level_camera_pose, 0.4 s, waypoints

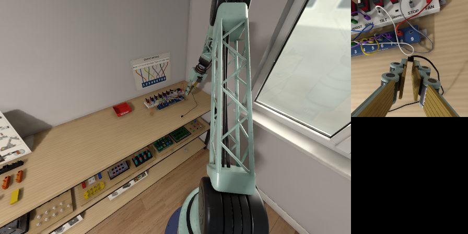R 118 627 1013, -32 94 15, 91 26 32, 11. Base. Camera 752, 0 68 73, 100 0 0
R530657503468594515591526532011 B500500500

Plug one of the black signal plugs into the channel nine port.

R518663518478594525583504556000 B500501500
